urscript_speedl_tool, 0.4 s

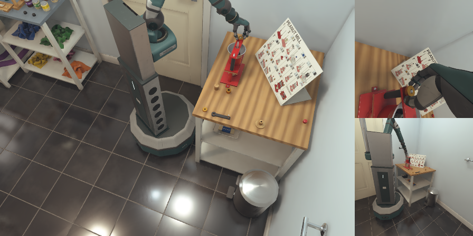R 298 1118 1187, 5 97 -22, 95 2 30, 26, tips 15 26 124, 24 67 126, 6 67 126. Base. Camera 2125, -5 86 51, 100 6 0

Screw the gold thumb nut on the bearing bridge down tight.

speedl(in_tool([0.000, 0.001, 0.002, 0.00, 0.03, 0.03]), a=5)
rq_move(239)
set_thumb([0.008, 0.069, -0.027])
set_index([-0.004, -0.033, -0.014])
set_middle([-0.002, -0.036, -0.016])
set_base([0.000, 0.000, 0.000])
